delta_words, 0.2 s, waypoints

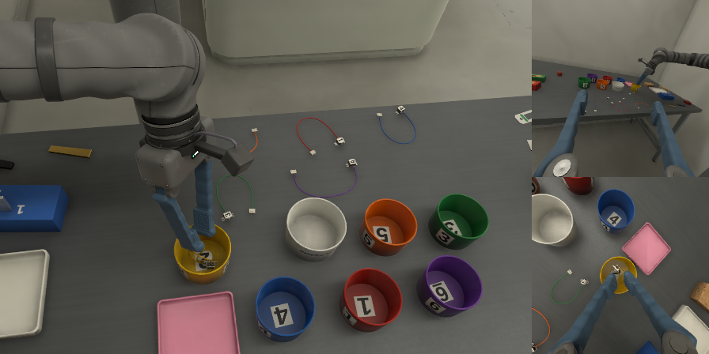R -53 551 272, 14 94 -32, -44 -23 -87, 14. L 241 444 775, -23 7 -97, -97 -10 22, 124. Camera 628, 6 83 56, 100 -7 0

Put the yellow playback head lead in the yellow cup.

R left 7 up 52 away 16 tipaway 0 open 40 L right 0
